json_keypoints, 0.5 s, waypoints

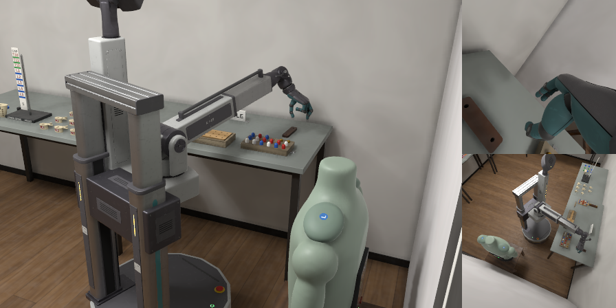R 818 -99 905, 0 0 -100, 52 -86 1, 56, tips 15 12 122, 24 83 123, 6 83 123, -9 32 78, -18 32 70. Base. Camera -1064 -1386 1673, 67 62 -40, 69 -73 2
{"arm": {"points": [817.5, -98.1, 1025.0, 798.2, -66.3, 904.8, 837.4, -131.0, 905.2], "thumb": [15.2, 12.4, 122.2], "index": [23.5, 82.8, 123.2], "middle": [6.2, 83.3, 122.8], "ring": [-8.7, 31.6, 77.9], "little": [-18.3, 32.2, 70.3]}, "base": [0.0, 0.0, 0.000]}

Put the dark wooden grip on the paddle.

{"arm": {"points": [859.5, -22.7, 997.6, 849.5, 13.7, 877.5, 869.9, -59.3, 877.6], "thumb": [15.3, 12.2, 122.2], "index": [23.8, 82.8, 123.1], "middle": [6.0, 83.4, 122.9], "ring": [-8.8, 31.1, 77.1], "little": [-17.7, 32.5, 70.5]}, "base": [0.1, 0.0, 0.000]}
